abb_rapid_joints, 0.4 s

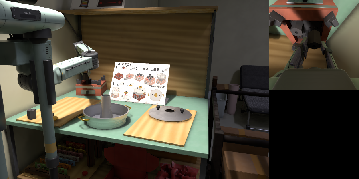R joints 22 98 -84 65 78 -74 -146, 972 135 933, 49 8 -87, -17 98 -1, 39. Torso joints 618. Base. Camera -589 -667 1242, 94 24 -25, 25 -97 1
MoveAbsJ [22.5,97.9,-84.2,65.0,77.9,-73.7,-145.5], vmax, fine, tool0;
g_MoveTo 39.1;
Set_torso [617.8];
Set_base [0.0,0.0,0.0];

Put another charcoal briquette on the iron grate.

MoveAbsJ [23.4,95.9,-84.7,66.6,76.2,-71.9,-144.2], vmax, fine, tool0;
g_MoveTo 28.3;
Set_base [0.1,0.0,0.0];
